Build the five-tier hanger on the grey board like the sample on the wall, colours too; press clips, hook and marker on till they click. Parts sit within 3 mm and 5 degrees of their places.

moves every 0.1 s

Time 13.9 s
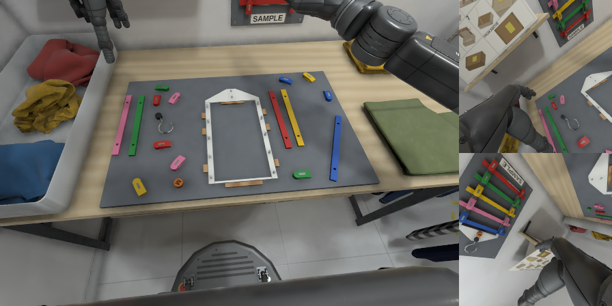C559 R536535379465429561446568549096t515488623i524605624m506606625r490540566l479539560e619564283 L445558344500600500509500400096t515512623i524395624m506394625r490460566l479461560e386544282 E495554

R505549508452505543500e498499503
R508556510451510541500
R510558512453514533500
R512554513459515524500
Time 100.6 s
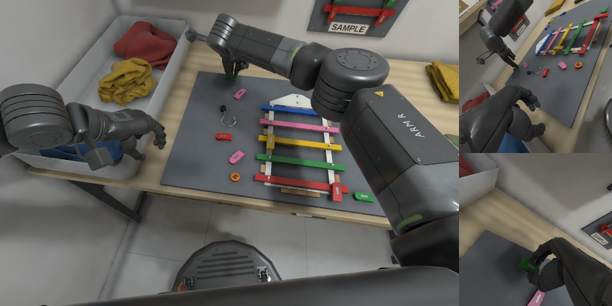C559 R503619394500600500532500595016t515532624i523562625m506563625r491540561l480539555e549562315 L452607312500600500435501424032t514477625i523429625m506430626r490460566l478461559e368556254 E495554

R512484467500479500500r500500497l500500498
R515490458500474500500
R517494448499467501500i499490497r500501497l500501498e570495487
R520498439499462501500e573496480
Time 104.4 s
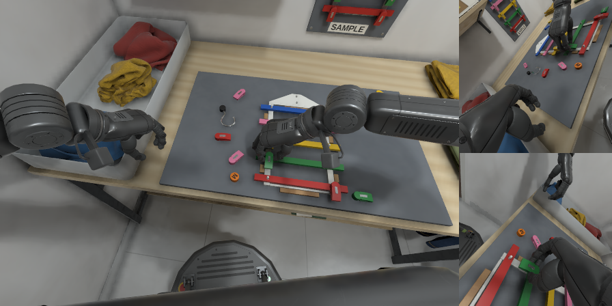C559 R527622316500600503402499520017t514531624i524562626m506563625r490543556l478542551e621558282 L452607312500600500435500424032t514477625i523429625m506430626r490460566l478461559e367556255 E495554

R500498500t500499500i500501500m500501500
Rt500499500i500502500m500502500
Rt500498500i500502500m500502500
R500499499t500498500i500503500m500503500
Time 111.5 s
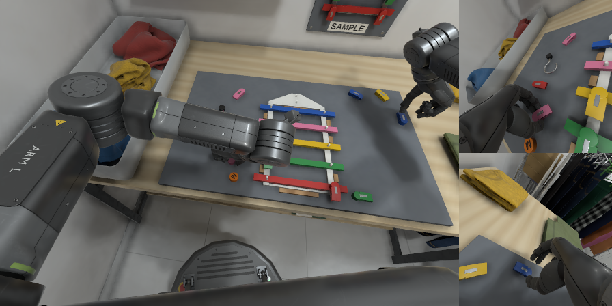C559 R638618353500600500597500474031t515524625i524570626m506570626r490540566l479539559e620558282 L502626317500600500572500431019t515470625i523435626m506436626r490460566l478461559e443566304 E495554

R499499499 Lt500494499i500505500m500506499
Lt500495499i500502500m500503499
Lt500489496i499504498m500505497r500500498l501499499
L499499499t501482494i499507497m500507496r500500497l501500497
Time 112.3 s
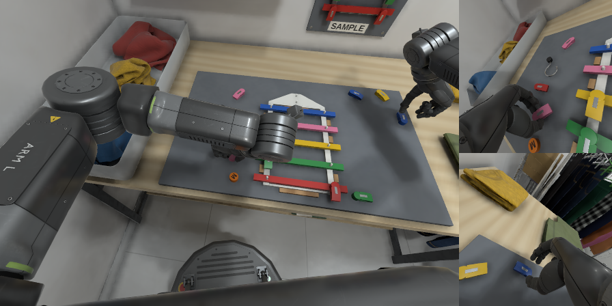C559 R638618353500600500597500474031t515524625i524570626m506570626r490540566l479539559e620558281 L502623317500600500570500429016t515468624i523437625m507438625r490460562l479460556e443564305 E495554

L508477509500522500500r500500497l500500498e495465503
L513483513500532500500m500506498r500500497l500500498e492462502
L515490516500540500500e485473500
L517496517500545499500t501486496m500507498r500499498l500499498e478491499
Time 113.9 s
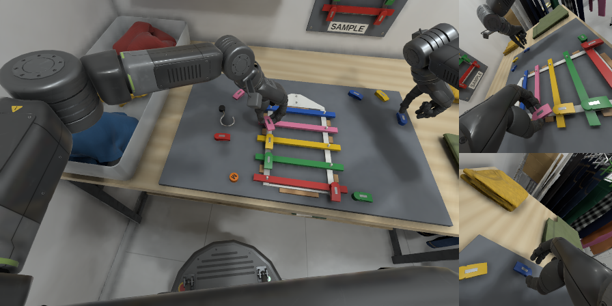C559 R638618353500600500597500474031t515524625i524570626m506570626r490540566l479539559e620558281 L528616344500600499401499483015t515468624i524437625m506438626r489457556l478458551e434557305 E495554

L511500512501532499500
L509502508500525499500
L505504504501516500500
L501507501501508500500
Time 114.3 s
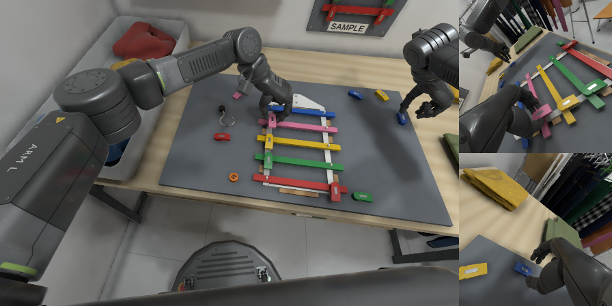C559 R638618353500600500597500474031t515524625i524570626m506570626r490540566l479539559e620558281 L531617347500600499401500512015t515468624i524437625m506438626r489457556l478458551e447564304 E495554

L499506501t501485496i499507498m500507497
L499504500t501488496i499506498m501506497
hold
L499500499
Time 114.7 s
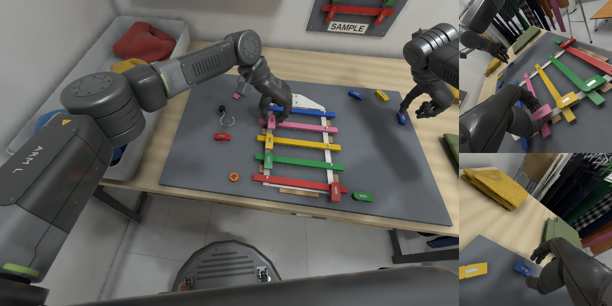C559 R638618353500600500597500474031t515524625i524570626m506570626r490540566l479539559e620558281 L531619347500600500401500515016t515468624i524437625m507438625r489457556l478458551e449565304 E495554

hold
hold
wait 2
L499499499501501498500
L498500500501503495500
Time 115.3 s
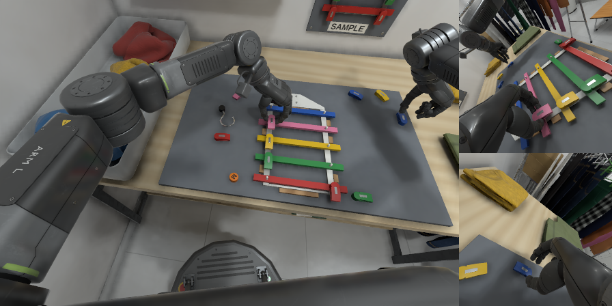C559 R638618353500600500597500474031t515524625i524570626m506570626r490540566l479539559e620558281 L531619347501600500401501515016t515468624i524437625m507438625r489457556l478458551e448566304 E495554

L498501500501503495500
L498501500500502497500
L499502499
L499504498e503500500
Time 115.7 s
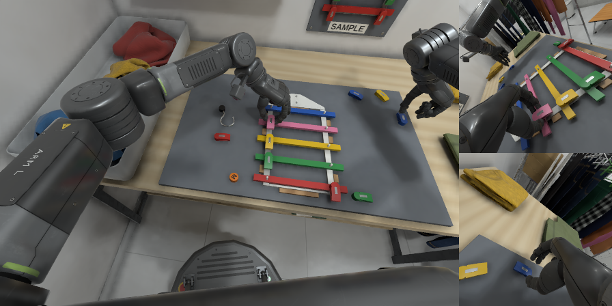C559 R638618353500600500597500474031t515524625i524570626m506570626r490540566l479539559e620558281 L531620348506600501402505518016t515468624i524437625m507438625r489457556l478458551e448568304 E495554

L499504498
L499502499
L499501499
hold
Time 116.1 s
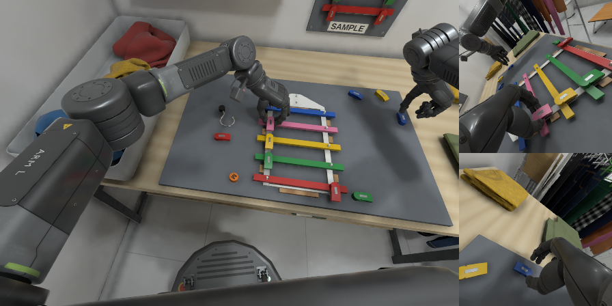C559 R638618353500600500597500474031t515524625i524570626m506570626r490540566l479539559e620558281 L531622348506600500402505518016t515468624i524437625m507438625r489457556l478458551e448568304 E495554

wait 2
Lt501494498i500503499m499503499
L499498499t500501500i500501500m500501500
Li500499500m500499500
Lt500501500i500498500m500498500
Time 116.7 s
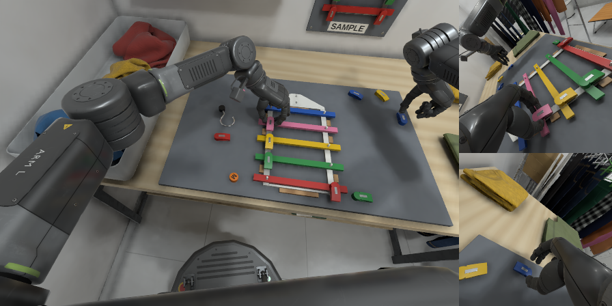C559 R638618353500600500597500474031t515524625i524570626m506570626r490540566l479539559e620558281 L531622348506600501402505518018t515470624i524436625m507437626r489457556l478458551e448568304 E495554

L499498499t500501500i500497500m500497500
Lt500502500i500497500m500497500
Lt500506500i500495500m500494500r500502504l500501503
Lr500501503
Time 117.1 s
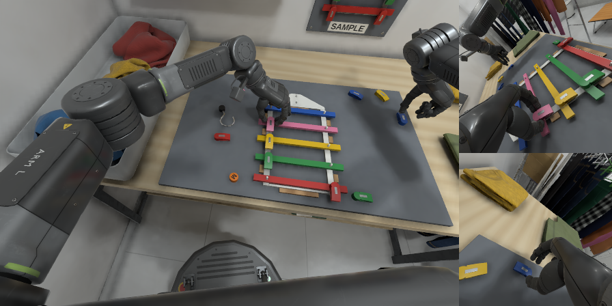C559 R638618353500600500597500474031t515524625i524570626m506570626r490540566l479539559e620558281 L531622348506600501402505518025t515472624i524432625m507433625r490457556l478458551e448568304 E495554

Lr500502507l501502506
Lr500500504l501501503
Lr500500504l500500503
Lr500500502l500500502
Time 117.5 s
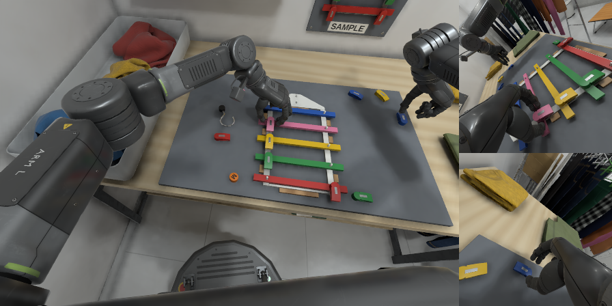C559 R638618353500600500597500474031t515524625i524570626m506570626r490540566l479539559e620558281 L531622348506600501402505518031t515476624i524430625m507430625r490459562l478460556e448568304 E495554

Lr500500502
L499497498
L499493498r500500501l501500501
L501489499r500501501
L506488499500500501500l501500501
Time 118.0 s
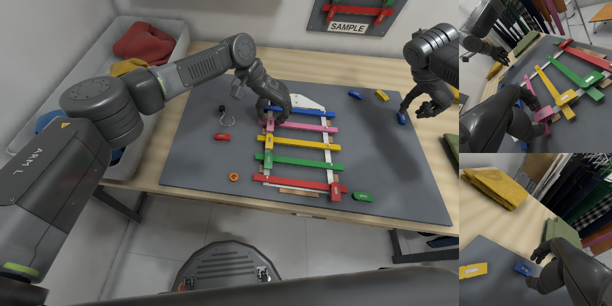C559 R638618353500600500597500474031t515524625i524570626m506570626r490540566l479539559e620558281 L531620348506600501402505518032t515476624i524430625m507430625r490459565l478460559e447567304 E495554

L512490498500500502500r500501501
L517494499500500504500l500501501
L516499499
L510503499500501502500
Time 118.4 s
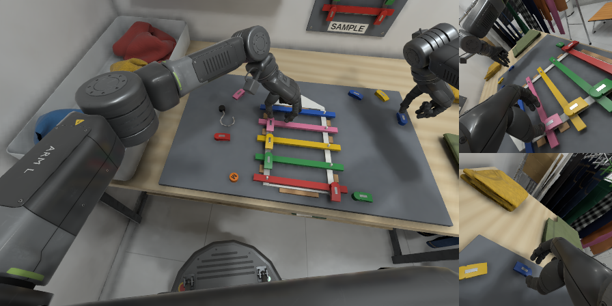C559 R638618353500600500597500474031t515524625i524570626m506570626r490540566l479539559e620558281 L537618348502600500402501518032t515476624i524430625m507430625r490460566l478461560e456565303 E495554

L503507499
L499509499
L499511498
L499514499
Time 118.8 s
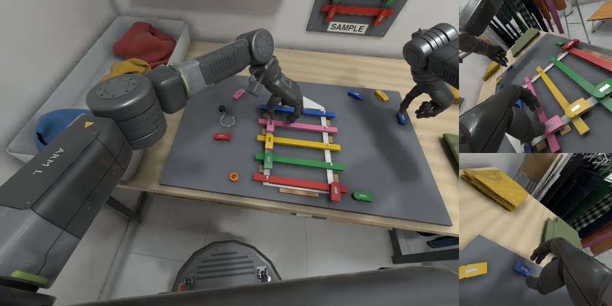C559 R638618353500600500597500474031t515524625i524570626m506570626r490540566l479539559e620558282 L538620348501600500402501519031t515476624i524430625m507430625r490460566l478461560e459566303 E495554

L499515499
Lt500501501
L498515499
hold
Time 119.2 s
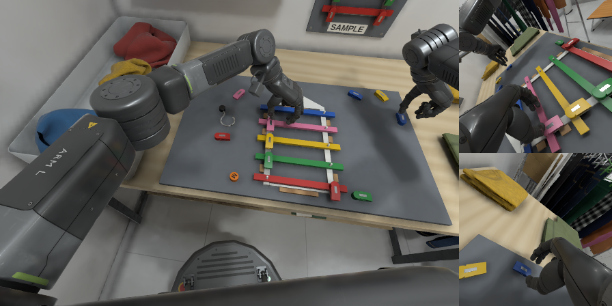C559 R638618354500600500597500474031t515524625i524570626m506570626r490540566l479539559e620558283 L539620349500600501402499519032t515477624i524430625m507430625r490460566l478461560e460565303 E495554

L498515499499500499500
hold
hold
R500505502 L497504499
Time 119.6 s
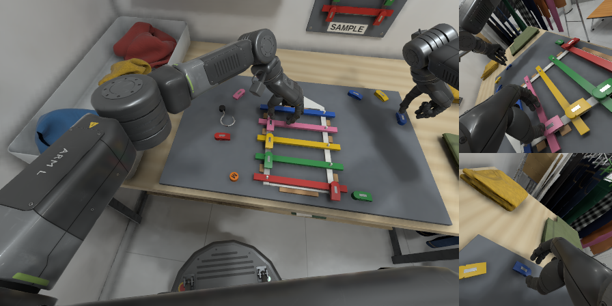C559 R638618354500600500597500474031t515524625i524570626m506570626r490540566l479539559e620558283 L539620349499600501402499519033t515477624i524430625m507430625r490460566l478461560e461565303 E495554

R500511502499499501500 L497494499499499498500t501500502
R499516502 L494490499500495497500e481494505
R498515500t500505500i500496500m500497500 L489487497500489498500t501500501
R498512497t500507500i500494500m500494500 L478488494500480499500t500499499
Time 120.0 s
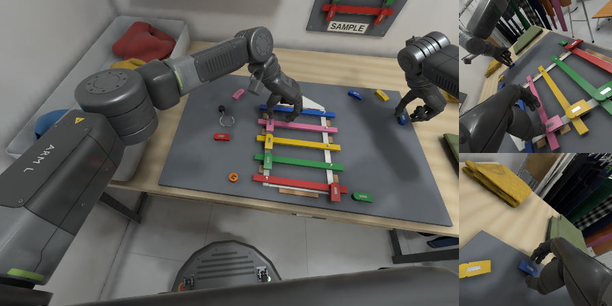C559 R638623354499600499597500475031t515524625i524570626m506570626r490540566l479539559e618560282 L537618348500600500401500515033t515477626i524430625m507430625r490460566l478461560e453563304 E495554

R499508497i500494500 L471489491500471500500
Rt500506500i500494500m500494500 L467493491500466499500
Rt500506500i500494500m500494500 L469496490500466499500e455470498
Rt500501499i500498499m500497499e499498502 L469499489499466499500e464472496
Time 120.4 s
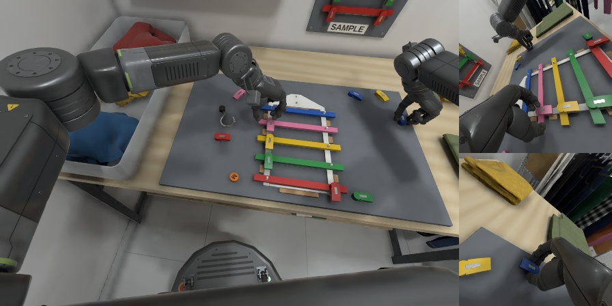C559 R638626354500600499597500475018t515531625i524563626m507564626r490540566l479539559e619561283 L525615345500600501405500469032t515476624i524430625m507430625r490460566l478461560e432555305 E495554

Rt501507497i499496498m500497498 L468499489499465500500e467487494
R499501499t501514495i498493497m499495497r500500497l500500498 L467500489499464500500e470509493
Rt502521494i498491498m499493497l501500497 L463500490499459500500e472520492
Rt502520494i499492498r500500497 L458499490500453500500e478516493
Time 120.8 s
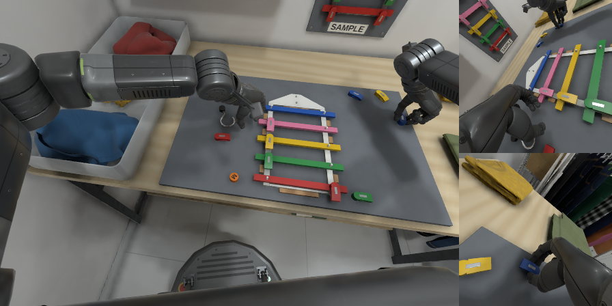C559 R638627354499600500597501475016t515531624i523562625m506563625r490540564l479539557e619561283 L511615341500600500432500427032t515476624i524430625m507430625r490460566l478461560e419555302 E495554

R500496498t502518494r500500497l501501498 L457498490500452500500e483509494
R499490498i499491497r500500497l500500498 L460499490500455500500e491503497
R497482498501496499500m500492497l500500498 L468504492500465501500
R492476499501491499500r500500497l500500498 L477510494500476501500
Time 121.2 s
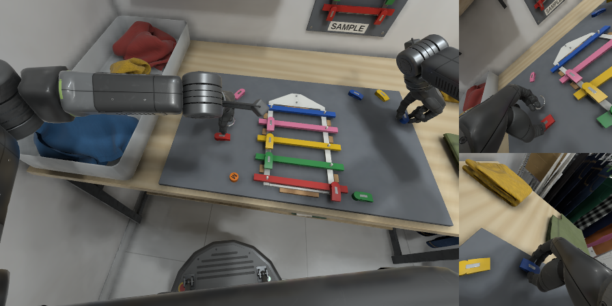C559 R638623353500600500597500477016t515532624i524562626m506563625r490540560l479540555e620559282 L496615337501600500485501401032t515476624i524430625m507430625r490460566l478461560e413557300 E495554

R486475499500480500500 L487510496499487501500
R477480501500468500500r500501497l500501498 L495506498
R471488501500458500500 L499501499500499501500
R468494501500453500500e515493473
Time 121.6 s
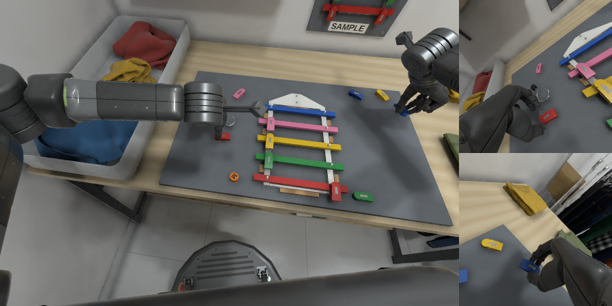C559 R630616354500600500599500516016t515532624i524562626m506563625r491541557l479541552e625556273 L493618337500600500497500400032t515476624i524430625m507430625r490460566l478461560e413559300 E495554

R466498500500450501500r499501499l500501499
R465499500500450501500
R465500501500449501500
R465499502500450501500r500502499l500500499
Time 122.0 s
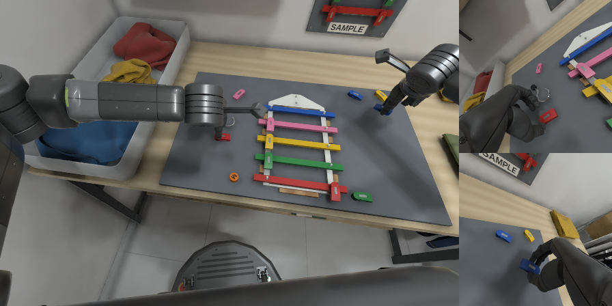C559 R616616355500600499565500576016t515532624i524562626m506563625r490541557l478542552e630555263 L493618337500600500497500400032t515476624i524430625m507430625r490460566l478461560e413559300 E495554

R465499501500449501500
R466499501500450501500
R467499501501451501500
R469498501501453501500
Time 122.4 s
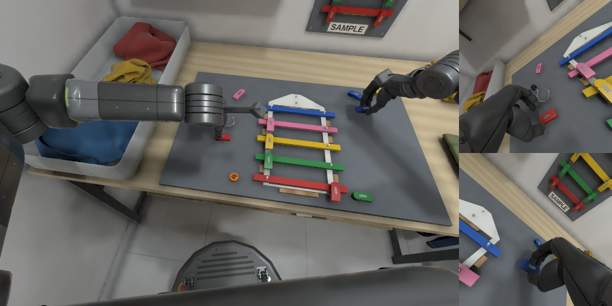C559 R603616356500600499500501600016t515532624i524562626m506563625r490543556l478542551e632555259 L493618337500600500497500400032t515476624i524430625m507430625r490460566l478461560e413559300 E495554

R469499501500454501500
R469499502500455501500e494500517
R468499502500454501500
R467497502501451500500
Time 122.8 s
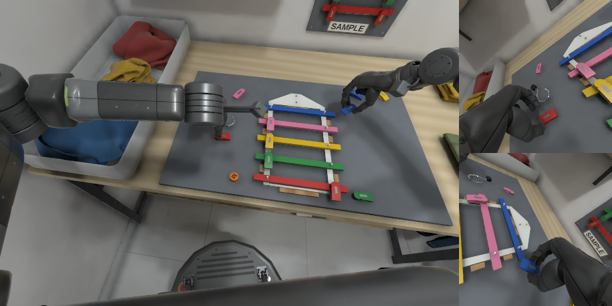C559 R590616356500600499440501580016t515532624i524562626m506563625r490543556l478542551e629555266 L493618337500600500497500400032t515476624i524430625m507430625r490460566l478461560e413559300 E495554

R467498501500451500500
R468499501500454501500
R473500501500461501500
R481502500501472500500
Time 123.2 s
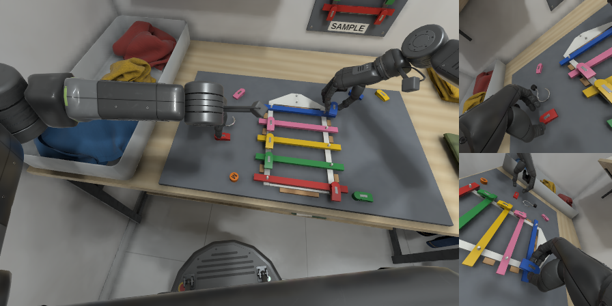C559 R578616357500600500405500530016t515532624i524562626m506563625r490543556l478542551e621559279 L493618337500600500497500400032t515476624i524430625m507430625r490460566l478461560e413559300 E495554

R489505499500483500500
R495506499500492500500
R498506499e497500503
hold
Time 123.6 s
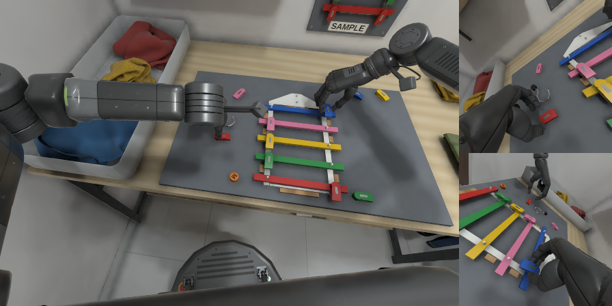C559 R575619357500600500401500514016t515532624i524562626m506563625r490543556l478542551e618560283 L493618336500600500497500400032t515476624i524430625m507430625r490460566l478461560e413559300 E495554

R499500499
hold
hold
hold
R501500498501502502500
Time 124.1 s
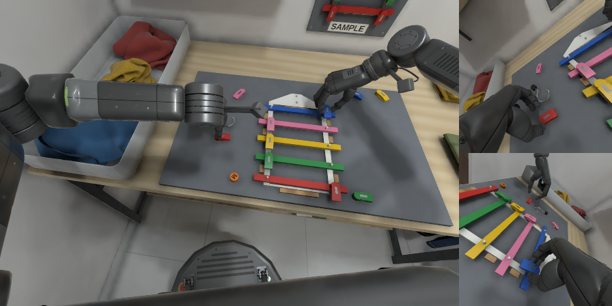C559 R575619357500600500401500515016t515532624i524562626m506563625r490543556l478542551e618560284 L493618337500600500497500400032t515476624i524430625m507430625r490460566l478461560e413559300 E495554

R503501497502504505500 L499499499
R503504497502503504500
R501505498
R499504499
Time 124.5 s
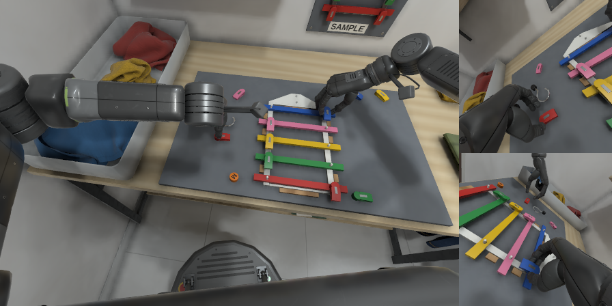C559 R576621357495600502402495518016t515532624i524562626m506563625r490543556l478542551e620561281 L493618337500600500497500400032t515476624i524430625m507430625r490460566l478461560e413559300 E495554

R499503499
R499501499
hold
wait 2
R499498499t501513497i499493498m500494498
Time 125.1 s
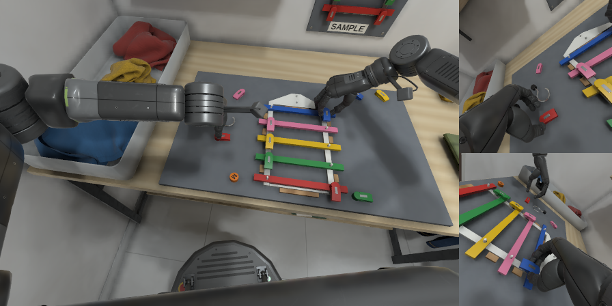C559 R576622357495600502402495518016t515532624i524562626m506563625r490543556l478542551e620562281 L493618337500600500497500400032t515476624i524430625m507430625r490460566l478461560e413559300 E495554

R499497499t500504499i500498499m500498499
Rt500499500i500501500m500501500
Ri500502500
Rt500499500i500502500m500502500
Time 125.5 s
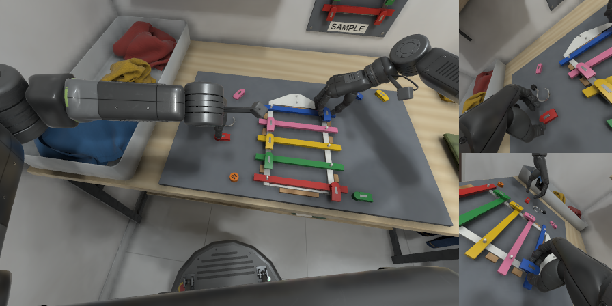C559 R576622357495600502402495518019t514530625i524563626m506564625r490543556l478542551e620562281 L493618337500600500497500400032t515476624i524430625m507430625r490460566l478461560e413559300 E495554

Rt500498500i500502500m500502500
Rt500494500i500506500m500506500r500499501l500499501
Rr500499502
Rr500498506l501498505
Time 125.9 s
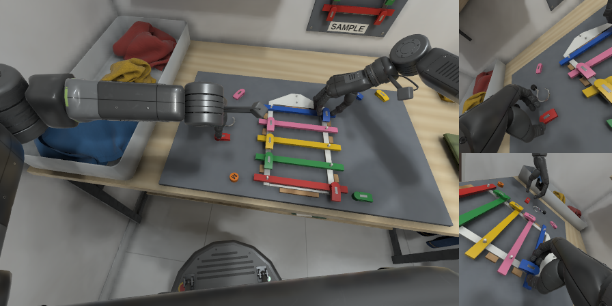C559 R576622357495600502402495518029t514525625i524569626m506569626r490542557l478541551e620562281 L493618337500600500497500400032t515476624i524430625m507430625r490460566l478461560e413559300 E495554

Rm500501500r500499504l501499504
hold
R499497499r500498503l500500502
R499493499r500498504
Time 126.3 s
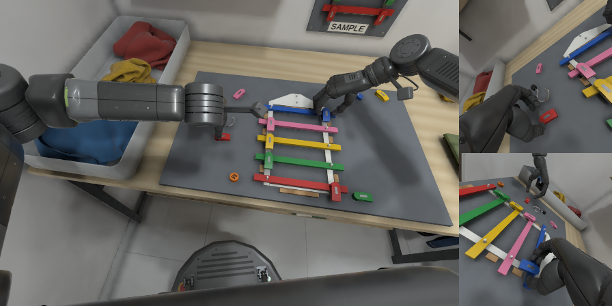C559 R576622357495600502402495518032t514524624i524570626m506571626r490541561l478540555e620561281 L493618337500600500497500400032t515476624i524430625m507430625r490460566l478461560e413559300 E495554

R497490500l500500502
R494488502500501499500r500500502
R488490505500501498500r500501501l500500502
R483494508499500497500r500501501
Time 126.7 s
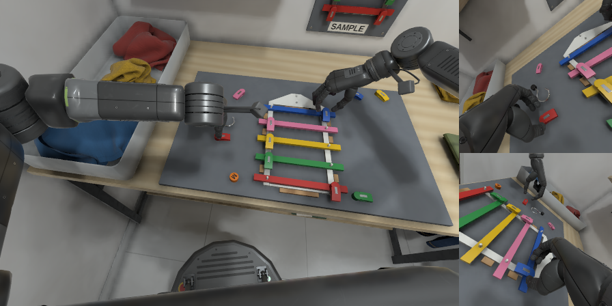C559 R574618358497600502402496519032t514524624i524570626m506571626r490539565l478540558e619560282 L493618337500600500497500400032t515476624i524430625m507430625r490460566l478461560e413559300 E495554

R483500507499500497500r500501501
R489503504499500498500l501500501
R496506501
R499509499500500499500
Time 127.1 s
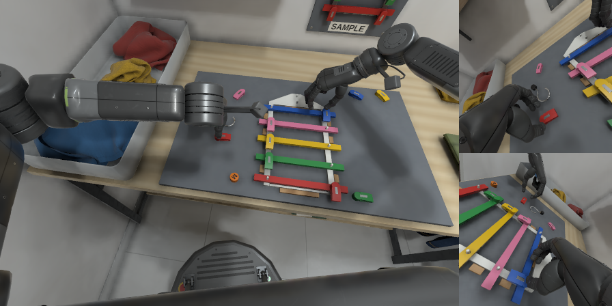C559 R570619360499600500402499519032t515524624i524570626m506571626r490540566l479539559e616561286 L493618337500600500497500400032t515476624i524430625m507430625r490460566l478461560e414559300 E495554

R499512499
R499515499t500499500
R500516499
R500516498
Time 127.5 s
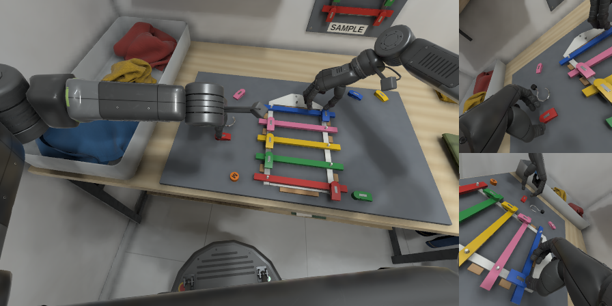C559 R570620362501600501402501519033t516523624i524570626m506571626r490540566l479539559e616561288 L493618337500600500497500400032t515476624i524430625m507430625r490460566l478461560e414559301 E495554

hold
hold
R500505498e501499499 L500506502
R499495498t499501501 L501512503500499500500
